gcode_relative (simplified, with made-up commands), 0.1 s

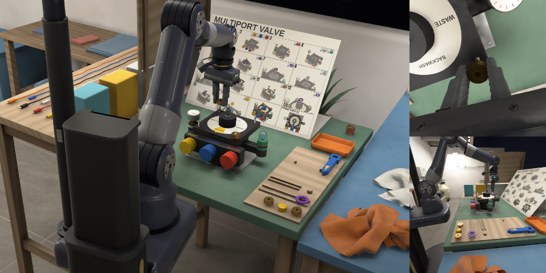R 559 -34 145, 0 -1 -100, 31 95 0, 25. Base. Camera -966 -470 870, 84 27 -48, 32 -95 4

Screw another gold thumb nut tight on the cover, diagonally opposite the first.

G91 G1 X-0.3 Y0.5 Z-4.2 A0.0 B0.0 C0.0 S19.2
